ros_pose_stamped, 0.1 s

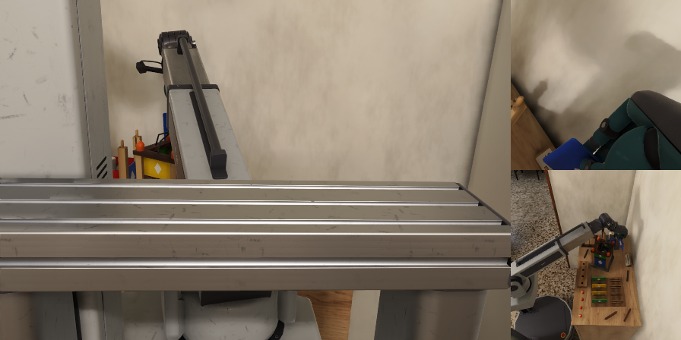R 775 149 1202, 6 -3 -100, 99 10 5, 0, tips 15 39 122, 23 53 121, 6 53 123, -8 29 65, -17 31 56. Base. Camera -527 5 1492, 94 -6 -33, -5 -100 3
pose: {position: {x: 0.7745, y: 0.1489, z: 1.2021}, orientation: {x: 0.673, y: 0.739, z: 0.008, w: 0.032}}
gripper: {position: 0.0000}
thumb: {thumb_x: 0.0153, thumb_y: 0.0393, thumb_z: 0.1217}
index: {index_x: 0.0233, index_y: 0.0535, index_z: 0.1208}
middle: {middle_x: 0.0058, middle_y: 0.0525, middle_z: 0.1229}
ring: {ring_x: -0.0078, ring_y: 0.0288, ring_z: 0.0647}
little: {little_x: -0.0168, little_y: 0.0313, little_z: 0.0563}
base: {forward: 0.0000, left: 0.0000, turn_left: 0.000}

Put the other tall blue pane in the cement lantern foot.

pose: {position: {x: 0.7744, y: 0.1756, z: 1.2114}, orientation: {x: 0.613, y: 0.790, z: 0.008, w: 0.033}}
thumb: {thumb_x: 0.0163, thumb_y: 0.0500, thumb_z: 0.1178}
index: {index_x: 0.0227, index_y: 0.0504, index_z: 0.1200}
middle: {middle_x: 0.0057, middle_y: 0.0463, middle_z: 0.1200}
ring: {ring_x: -0.0080, ring_y: 0.0291, ring_z: 0.0636}
little: {little_x: -0.0161, little_y: 0.0305, little_z: 0.0574}
base: {forward: -0.0001, left: 0.0002, turn_left: 0.000}
